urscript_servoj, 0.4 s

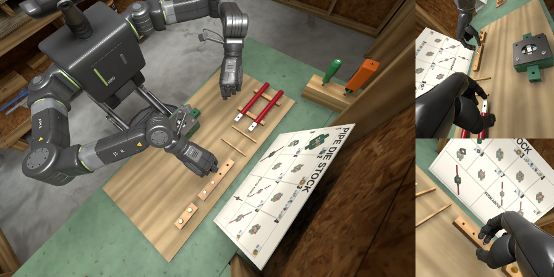R joints 109 26 -92 85 67 -67 54, 643 -65 101, 3 1 -100, 98 19 3, 16, tips 14 31 124, 24 62 125, 6 62 125, -10 39 66, -21 39 60. L joints 97 55 -68 99 100 -73 -15, 529 196 130, 0 0 -100, -50 87 0, 19, tips 15 -23 124, 15 -71 126, 6 -43 74, -10 -40 66, -22 -39 60. Torso joints 166. Base. Camera 819 -164 742, -33 25 -91, 76 64 -10
servoj([1.9043, 0.4616, -1.6015, 1.4922, 1.1707, -1.1718, 0.9344]) # right
rq_move(214) # right
set_thumb([0.014, 0.031, 0.124]) # right
set_index([0.024, 0.062, 0.125]) # right
set_middle([0.006, 0.062, 0.125]) # right
set_ring([-0.010, 0.039, 0.066]) # right
set_little([-0.021, 0.039, 0.060]) # right
servoj([1.6860, 0.9522, -1.1814, 1.7364, 1.7478, -1.2784, -0.2655]) # left
rq_move(204) # left
set_thumb([0.015, -0.023, 0.124]) # left
set_index([0.015, -0.071, 0.126]) # left
set_middle([0.006, -0.043, 0.074]) # left
set_ring([-0.010, -0.040, 0.066]) # left
set_little([-0.022, -0.039, 0.060]) # left
set_torso([0.166])
set_base([0.000, 0.000, 0.0000])

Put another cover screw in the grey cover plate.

servoj([1.8774, 0.4042, -1.6248, 1.3134, 1.1084, -1.1885, 1.0083]) # right
set_middle([0.006, 0.061, 0.125]) # right
set_ring([-0.010, 0.040, 0.066]) # right
set_little([-0.021, 0.039, 0.059]) # right
servoj([1.6866, 0.9530, -1.1810, 1.7376, 1.7482, -1.2786, -0.2648]) # left
set_middle([0.006, -0.044, 0.074]) # left
set_little([-0.021, -0.039, 0.060]) # left
set_base([0.000, 0.000, -0.0004])
